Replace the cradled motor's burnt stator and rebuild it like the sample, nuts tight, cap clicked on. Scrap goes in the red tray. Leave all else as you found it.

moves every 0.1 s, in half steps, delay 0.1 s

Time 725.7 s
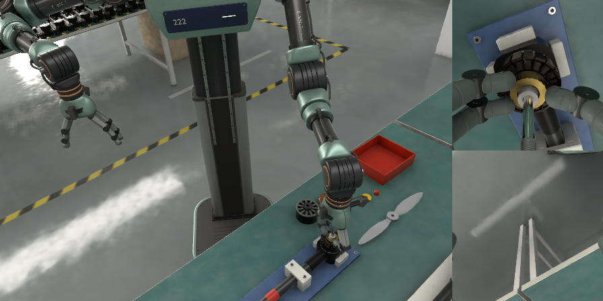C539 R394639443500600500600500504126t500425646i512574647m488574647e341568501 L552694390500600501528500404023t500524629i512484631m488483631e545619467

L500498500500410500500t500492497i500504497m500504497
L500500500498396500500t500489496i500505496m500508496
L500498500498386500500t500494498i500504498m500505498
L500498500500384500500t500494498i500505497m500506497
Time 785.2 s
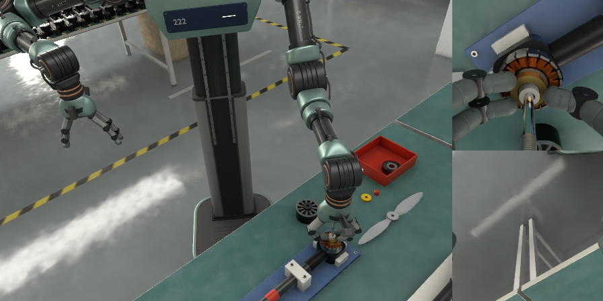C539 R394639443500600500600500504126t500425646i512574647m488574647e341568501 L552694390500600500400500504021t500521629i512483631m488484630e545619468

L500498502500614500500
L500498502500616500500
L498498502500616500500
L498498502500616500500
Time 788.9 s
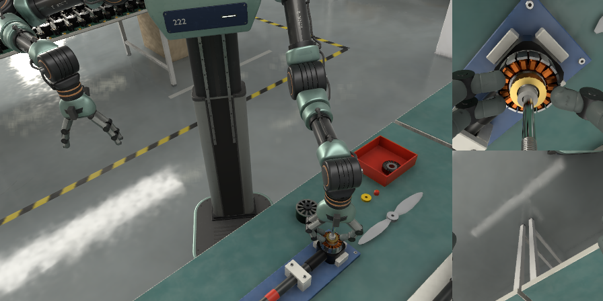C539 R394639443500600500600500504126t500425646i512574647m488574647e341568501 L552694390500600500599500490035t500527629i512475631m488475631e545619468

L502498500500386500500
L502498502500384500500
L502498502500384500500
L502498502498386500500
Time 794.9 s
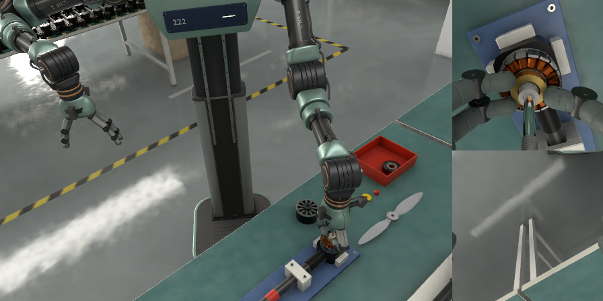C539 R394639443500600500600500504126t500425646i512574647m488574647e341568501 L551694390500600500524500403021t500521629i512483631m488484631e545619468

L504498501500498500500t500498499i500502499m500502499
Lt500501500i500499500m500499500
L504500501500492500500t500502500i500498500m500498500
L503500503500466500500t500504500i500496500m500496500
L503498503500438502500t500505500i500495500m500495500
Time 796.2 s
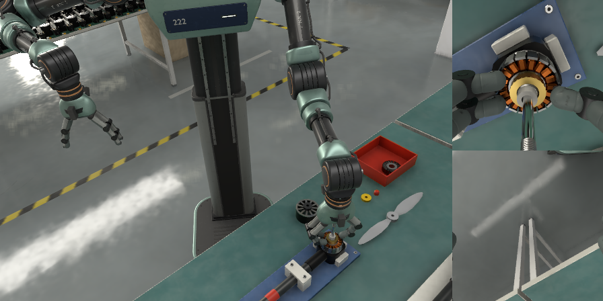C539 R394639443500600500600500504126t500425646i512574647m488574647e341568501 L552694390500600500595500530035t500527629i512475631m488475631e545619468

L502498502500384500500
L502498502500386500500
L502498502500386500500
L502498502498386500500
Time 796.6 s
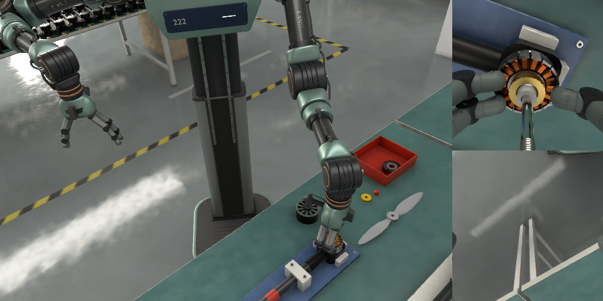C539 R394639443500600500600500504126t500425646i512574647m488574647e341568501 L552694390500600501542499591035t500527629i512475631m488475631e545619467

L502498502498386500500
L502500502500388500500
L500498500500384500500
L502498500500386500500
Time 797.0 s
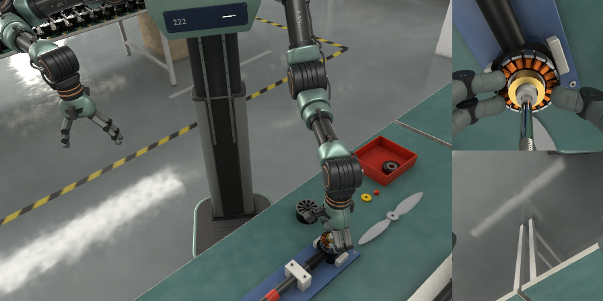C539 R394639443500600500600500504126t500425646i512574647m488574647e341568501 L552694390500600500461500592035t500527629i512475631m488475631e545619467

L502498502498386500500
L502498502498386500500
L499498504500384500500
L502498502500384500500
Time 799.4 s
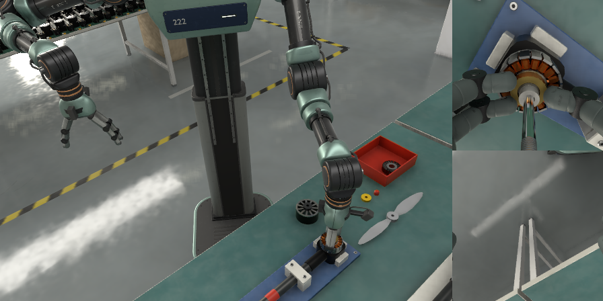C539 R394639443500600500600500504126t500425646i512574647m488574647e341568501 L552694390500600500458500409021t500521629i512483630m488484631e545619467

L502500500500580500500t500485492m500514492
L502500500500580500500
L502500502500582502500
L502500502500582502500
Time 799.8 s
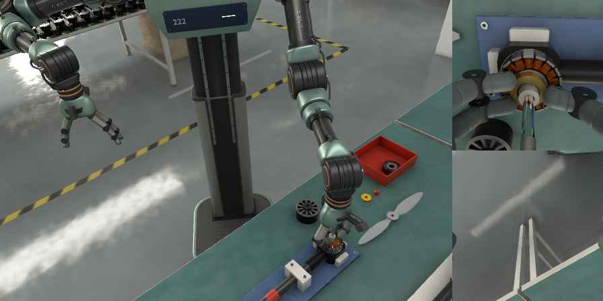C539 R394639443500600500600500504126t500425646i512574647m488574647e341568501 L552694390500600500414500449020t500521629i512483631m488484632e545619467

L500500502500580500500
L502498502500500500500
hold
hold
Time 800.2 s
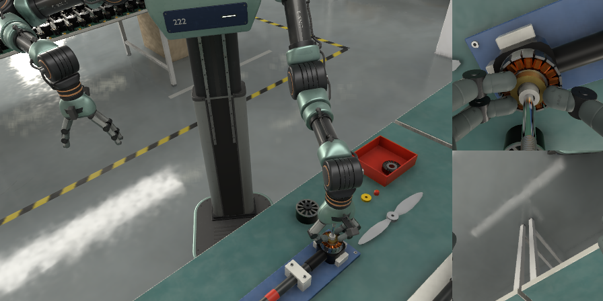C539 R394639443500600500600500504126t500425646i512574647m488574647e341568501 L552694390500600500405500469020t500521630i512483631m488484632e545619468

hold
hold
L502498502500504500500
L502498502500518500500t500487493i500513493m500513492
L502498502500536500500t500486492i500514493
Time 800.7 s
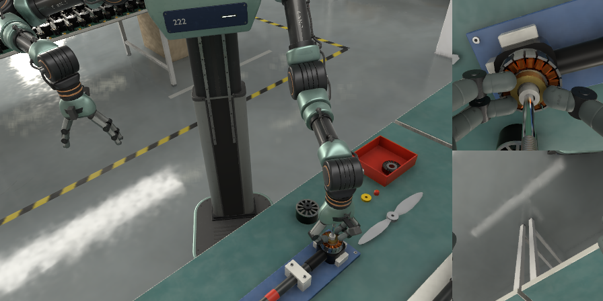C539 R394639443500600500600500504126t500425646i512574647m488574647e341568501 L552694390500600500404500472020t500521630i512483631m488484632e545619468

L502498502500546500500
L502498502500548500500
L502498502500546500500
L500498502500546500500
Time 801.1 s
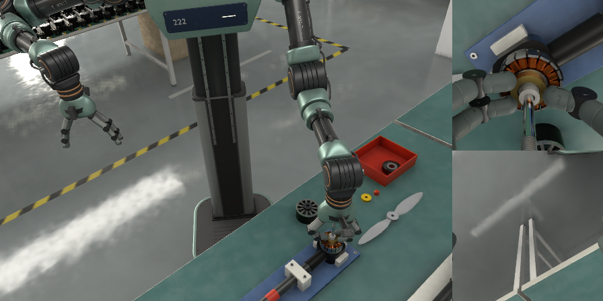C539 R394639443500600500600500504126t500425646i512574647m488574647e341568501 L552694390500600500400500501020t500521630i512483631m488484632e545619468

L500498502500546502500
L500498502500546502500
L500498502500546500500t500484491i500516491m500515491
L500498502500544500500t500482489i500517490m500517490
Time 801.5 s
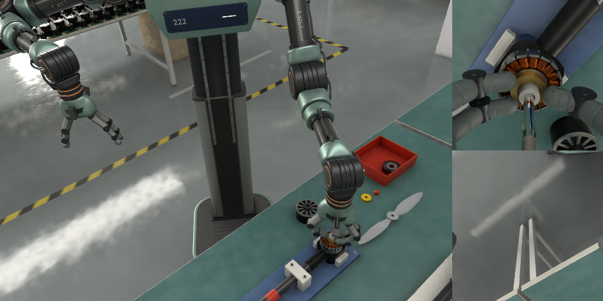C539 R394639443500600500600500504126t500425646i512574647m488574647e341568501 L552694390500600500406500534020t500521630i512483631m488484632e546619468

L500498502500528500500t500480488i500519489m500518489
hold
L500498502500504500500
hold
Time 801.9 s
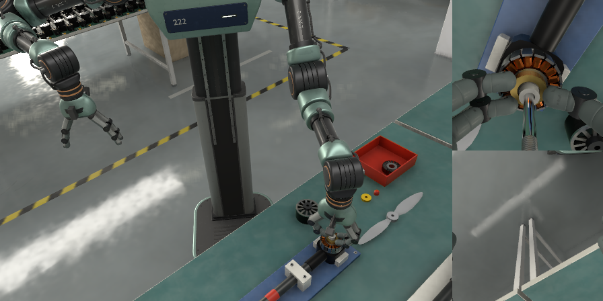C539 R394639443500600500600500504126t500425646i512574647m488574647e341568501 L552694390500600500412500548020t500521630i512483631m488485632e546619467

hold
Lt500485491i500515492m500514492
L500498502500504500500t500495498i500505498m500505498
Lt500501500i500499500m500499500
Lt500502500i500498500m500498500
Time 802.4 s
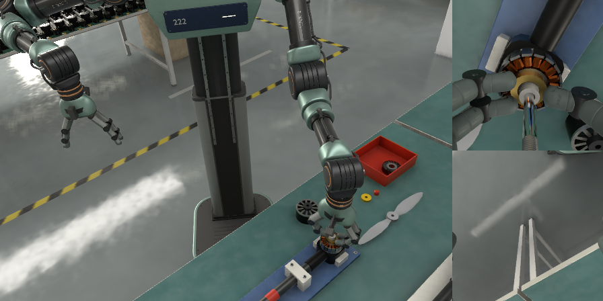C539 R394639443500600500600500504126t500425646i512574647m488574647e341568501 L552694390500600501413499550020t500521630i512483631m488485632e546619467

L500496502498502500500t500504500i500496500m500496500
L500494502t500505500i500495500m500495500
L502484502500500500500t500506500i500492500m500489499
L502470502500498500500t500504500m500491499
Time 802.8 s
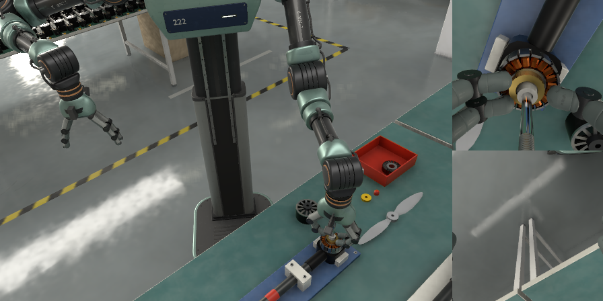C539 R394639443500600500600500504126t500425646i512574647m488574647e341568501 L551692390500600500414500550030t500526630i512478631m488479632e545619468

L503448503t500502500m500494499
L503430503
L502418502500504500500
L501422504502510500500t500498500i500502500m500502500
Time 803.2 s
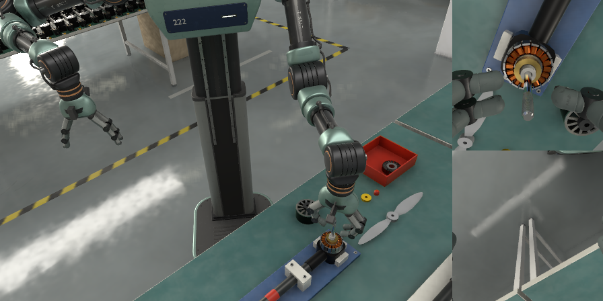C539 R394639443500600500600500504126t500425646i512574647m488574647e341568501 L552681390500600500413500550038t500528629i512473631m488473631e546620469

L499438516502514500500
L493460531500516500500t500498500
L486488556500518500500
L481510578500518500500
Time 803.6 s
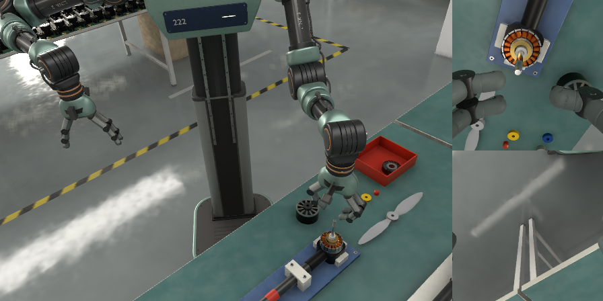C539 R394639443500600500600500504126t500425646i512574647m488574647e341568501 L551670394500600500419500559034t500526629i512475631m488475631e546622472

L479532590500518500500
L479546590500518500500
L480558586502518500500
L481564578502518500500
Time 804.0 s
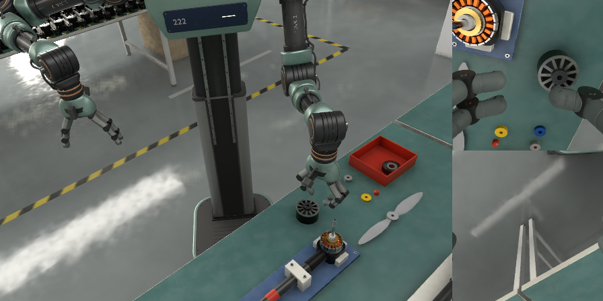C539 R394639443500600500600500504126t500425646i512574647m488574647e341568501 L545679414500600500429500570033t500526629i512475631m488475631e542631493

L483572568500518500500
L487570552500516500500
L493556533500514500500
L497536514500512502500
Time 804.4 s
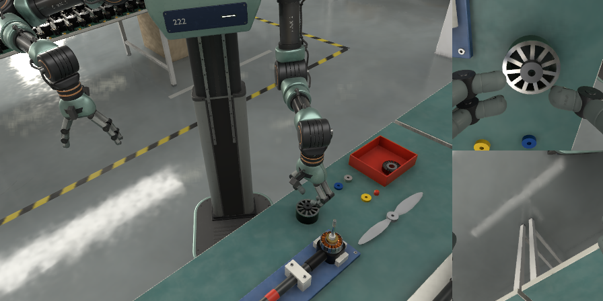C539 R394639443500600500600500504126t500425646i512574647m488574647e341568501 L542692425500600500437500577033t500526629i512475631m488475631e539633503

L501520506500508502500
hold
hold
hold
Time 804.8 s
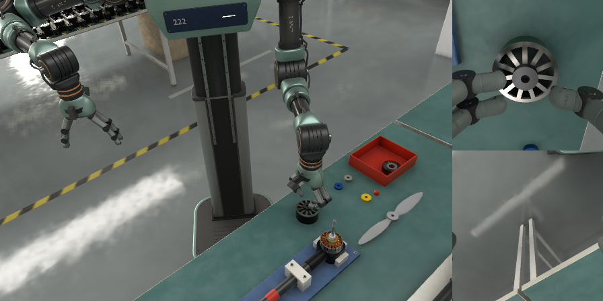C539 R394639443500600500600500504126t500425646i512574647m488574647e341568501 L542696426500600500440500580033t500526629i512475631m488475631e539633505

L502510498
L502524498500500498500
L502530498500504498500
L502528500500508500500t500497500i500505500m500504500
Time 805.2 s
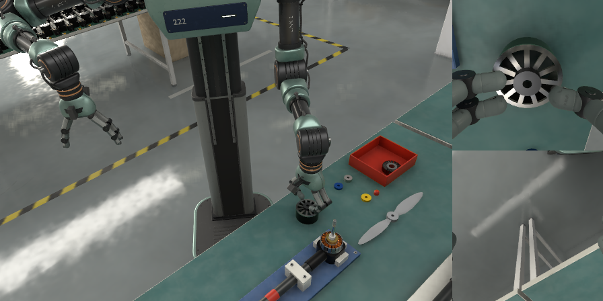C539 R394639443500600500600500504126t500425646i512574647m488574647e341568501 L542699425500600501441500581033t500526629i512475631m488475631e539633504

L502518500t500496500m500505500
Li500506500m500505500
L502500502498498500500t500497500i500506500m500505500
Lt500497500i500506500m500505500
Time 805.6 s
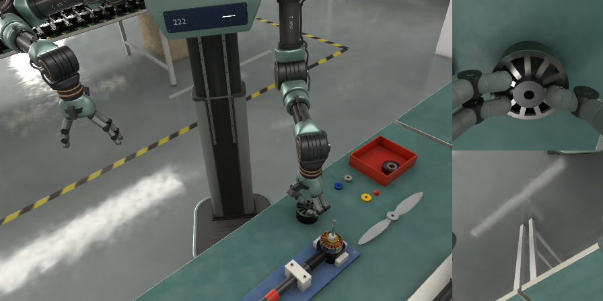C539 R394639443500600500600500504126t500425646i512574647m488574647e341568501 L543703425501600500443500582024t500522630i512481631m488480631e539633504

L500498502500498500500t500497500i500506500m500505500
Lt500497500i500506500m500505500
L502498502500498500500t500502500i500500499m500505500
Lt500500499i500502498m500501499
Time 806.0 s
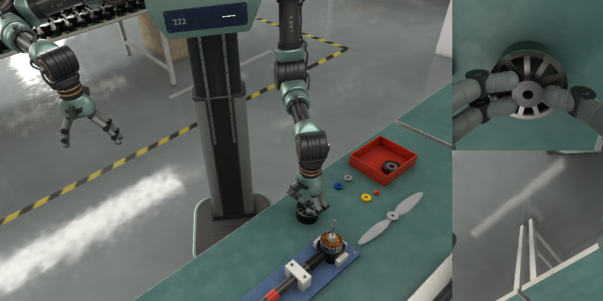C539 R394639443500600500600500504126t500425646i512574647m488574647e341568501 L542703425501600500442500582019t500521630i512485632m488485631e539633503

L502500502500496502500t500496497i500504497m500502498
Lt500491496i500507497m500504497
Lt500493497i500506498m500504498
Lt500493497i500506498m500505498
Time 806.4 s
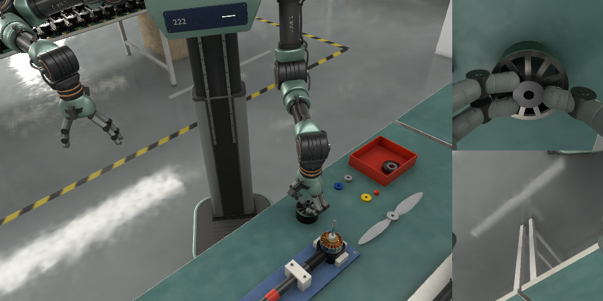C539 R394639443500600500600500504126t500425646i512574647m488574647e341568501 L542703425500600500440500580018t500520629i512485631m488486630e539633504

hold
hold
L502484502
L502466500
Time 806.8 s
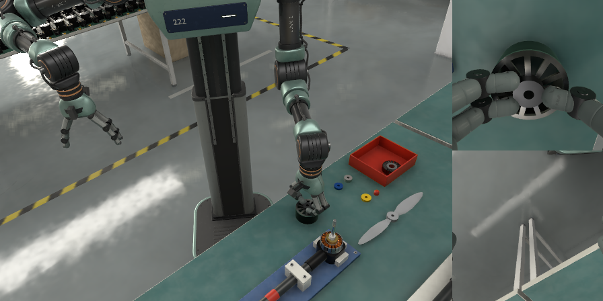C539 R394639443500600500600500504126t500425646i512574647m488574647e341568501 L542702425500600500440500580017t500520629i512485631m488486631e539633504

L503438497
L504414491
L506400481t500493497i500508496m500506497
L511398470t500492497
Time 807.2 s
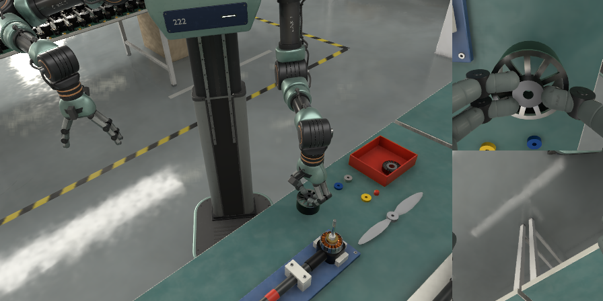C539 R394639443500600500600500504126t500425646i512574647m488574647e341568501 L543688423500600500440500580017t500520629i512485631m488486631e540633504

L514400452t500491496i500509495m500507496
L519410441
L521420429
L523430419
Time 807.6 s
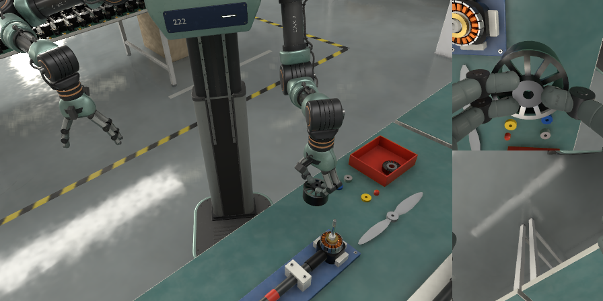C539 R394639443500600500600500504126t500425646i512574647m488574647e341568501 L546669413500600500440500580017t500520629i512485631m488486631e542630492

L525446413
L525464411
L521490429
L517512450
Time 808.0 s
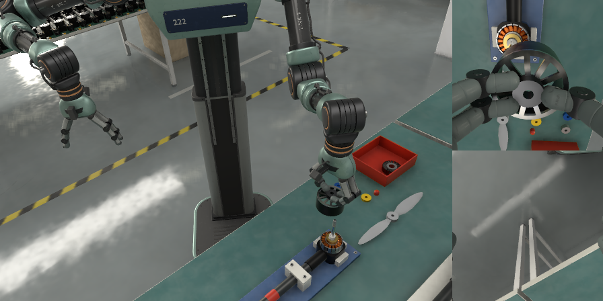C539 R394639443500600500600500504126t500425646i512574647m488574647e341568501 L551660392500600501440499580017t500520629i512485631m488486631e547620470

L509534477
L503546495
L501546504
L501538504
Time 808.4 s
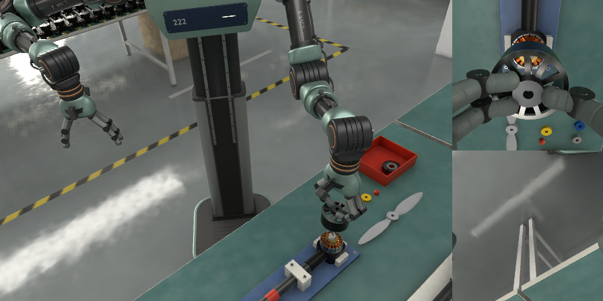C539 R394639443500600500600500504126t500425646i512574647m488574647e341568501 L552667389500600500440499580017t500520629i512485631m488486631e547619468

L502526502
L500516502
L500508502
hold
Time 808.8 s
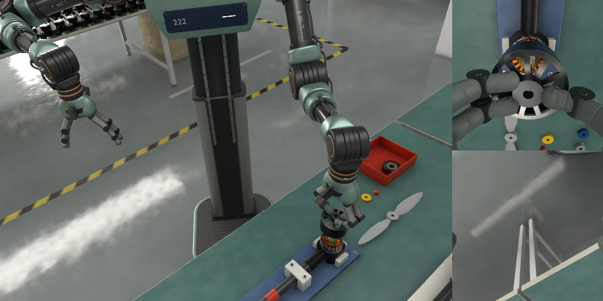C539 R394639443500600500600500504126t500425646i512574647m488574647e341568501 L552673389500600500440500580017t500520629i512485631m488486631e546620469

hold
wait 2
L502498502
L502502502
L503506503
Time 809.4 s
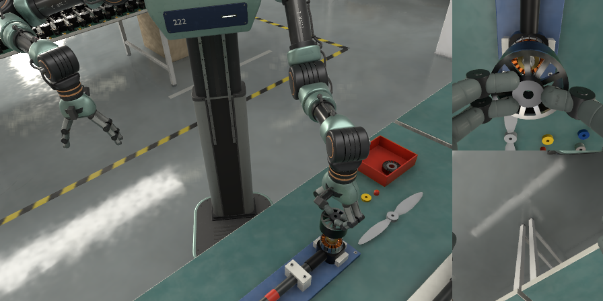C539 R394639443500600500600500504126t500425646i512574647m488574647e341568501 L552673389500600500440500580017t500520629i512485631m488486631e546620469

L503508505
L502508502
L502508502
L502508502
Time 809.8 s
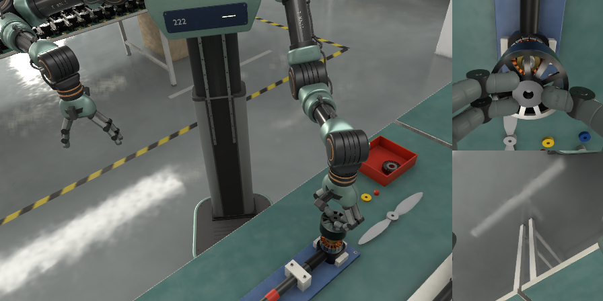C539 R394639443500600500600500504126t500425646i512574647m488574647e341568501 L552675389500600500440500580017t500520629i512485631m488486631e546620469

L502508502
L502508502
L502508502
L502510502t500492497m500508495
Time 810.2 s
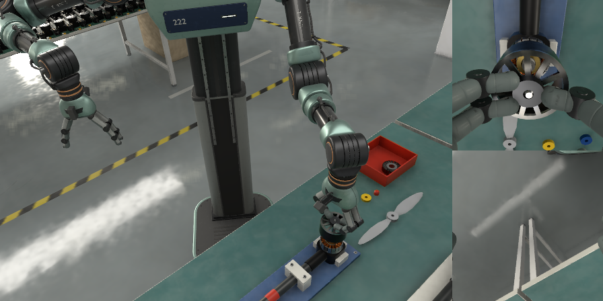C539 R394639443500600500600500504126t500425646i512574647m488574647e341568501 L552678389500600500440500580017t500520629i512485631m488486631e546620469

L502510502
L502508502
L502508502
L500508502
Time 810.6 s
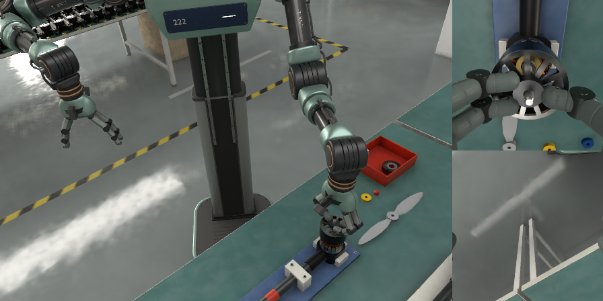C539 R394639443500600500600500504126t500425646i512574647m488574647e341568501 L552680389500600500440500580017t500520629i512485631m488486630e546620469

L500508502
L502508502
L502508502
L502510502
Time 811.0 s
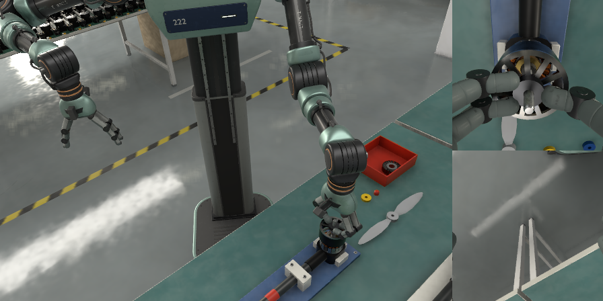C539 R394639443500600500600500504126t500425646i512574647m488574647e341568501 L552682389500600500440500580017t500520629i512485631m488486630e546620469

L502508502
L502508502
L502508502
L502508502
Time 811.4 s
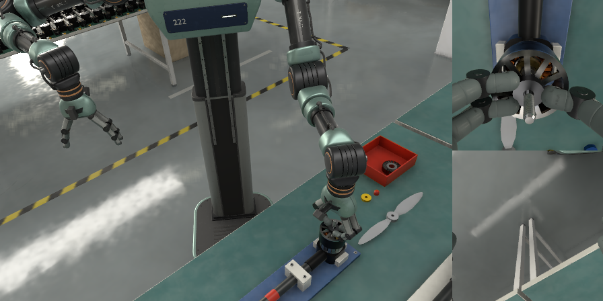C539 R394639443500600500600500504126t500425646i512574647m488574647e341568501 L552685389500600500440500580017t500520629i512485631m488486630e546620469

L502508502
L502508502
L502508502
L500510502
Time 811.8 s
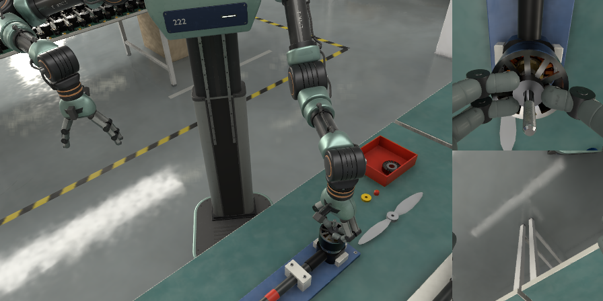C539 R394639443500600500600500504126t500425646i512574647m488574647e341568501 L552687389500600500440500580017t500520629i512485631m488486630e546620469

L500510502
L502508502
L502504502
hold
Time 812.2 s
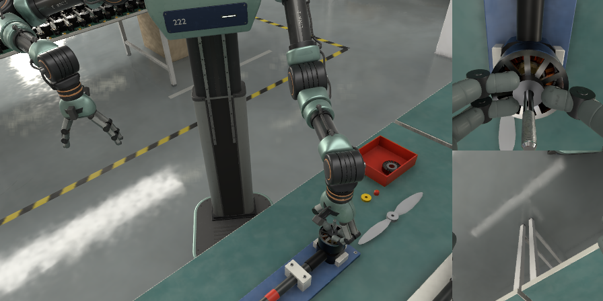C539 R394639443500600500600500504126t500425646i512574647m488574647e341568501 L552689389500600500440500580017t500520629i512485631m488486630e546620468

L502498502
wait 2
L502498502t500496499i500505498m500504498
Lt500499500i500501500m500501500
L502498502500502500500t500502500i500498500m500498500
Lt500503500i500497500m500497500
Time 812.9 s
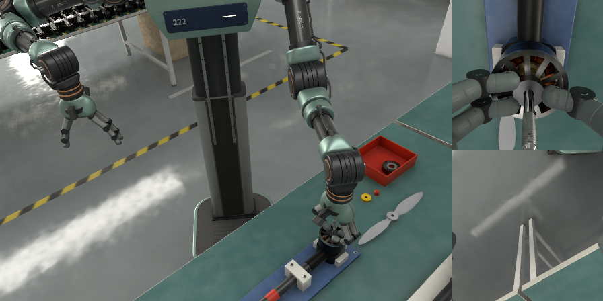C539 R394639443500600500600500504126t500425646i512574647m488574647e341568501 L552689389500600500441500580018t500520630i512485632m488486631e546620468

L502496502t500504500i500496500m500496500
L502492502t500499500i500500499m500500499
L502482502t500507500i500491500m500491500
L502468502500498500500t500505500m500491500
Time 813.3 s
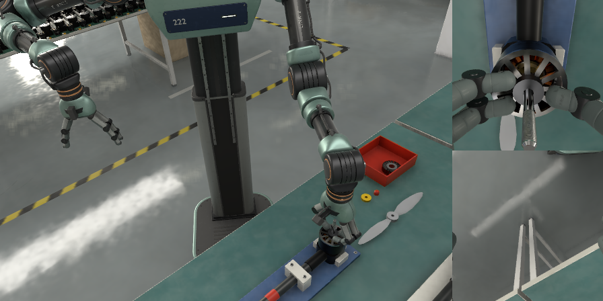C539 R394639443500600500600500504126t500425646i512574647m488574647e341568501 L552688389500600500441500581023t500523630i512482631m488483630e546620469

L502444502
L502428502t500501500i500496499
L507434508
L513456517
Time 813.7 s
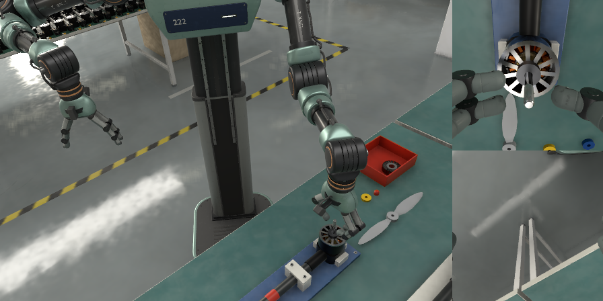C539 R394639443500600500600500504126t500425646i512574647m488574647e341568501 L552678389500600500440500580037t500528630i512474631m488474631e546620469

L530484539
L548504561
L559522576500500500500
L566530584
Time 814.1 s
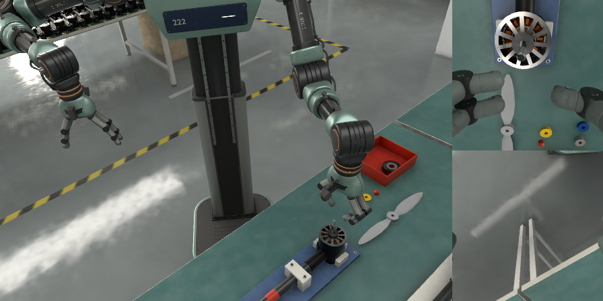C539 R394639443500600500600500504126t500425646i512574647m488574647e341568501 L559674399500600500440500580037t500528630i512474630m488474631e554625480

L566538584
L564542581
L564546581
L563548579
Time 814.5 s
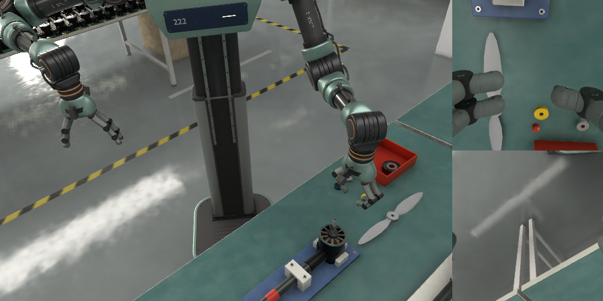C539 R394639443500600500600500504126t500425646i512574647m488574647e341568501 L571681414500600500441500580037t500528630i512474630m488474631e565626493

L561554579
L557560576
L551564566
L543564556
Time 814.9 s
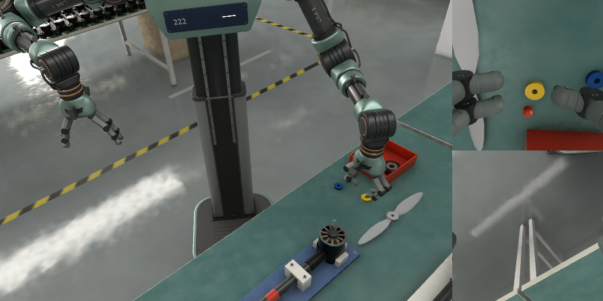C539 R394639443500600500600500504126t500425646i512574647m488574647e341568501 L584693430500600500440500580037t500528630i512474630m488474631e576624508

L530556539
L516538522
L503518507
L500506502
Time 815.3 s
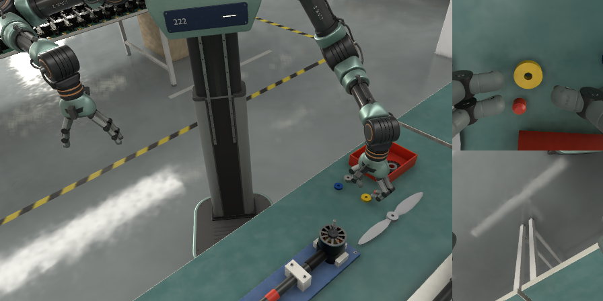C539 R394639443500600500600500504126t500425646i512574647m488574647e341568501 L590704438500600500440500580037t500528630i512474630m488474631e578622513

hold
hold
L502510500
L502524500
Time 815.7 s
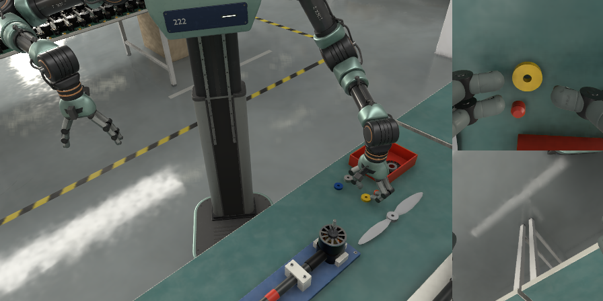C539 R394639443500600500600500504126t500425646i512574647m488574647e341568501 L590705438500600500440500580037t500528630i512474630m488474631e578623513

L500532500500504500500
L498530500500506500500t500493500i500504500m500504500
L500518502i500505500m500505500
L500506502m500505500
